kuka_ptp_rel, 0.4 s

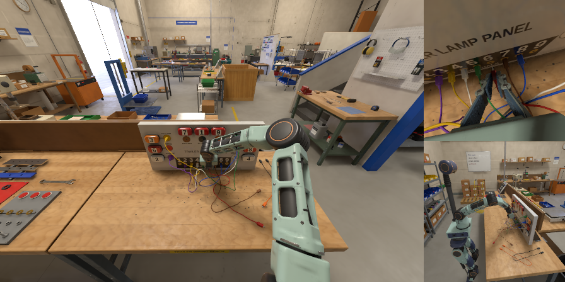R joints 19 60 53 95 -92 45 77, 669 151 81, 47 -1 -88, 1 -100 2, 13. Torso joints 433. Base. Head 0 34. Camera 9 135 728, 83 0 -56, 0 -100 0

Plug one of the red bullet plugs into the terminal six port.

PTP_REL {A1 -0.78, A2 0.80, A3 -0.45, A4 -1.85, A5 -0.12, A6 -0.19, A7 -0.69}
GRIP(0.1)
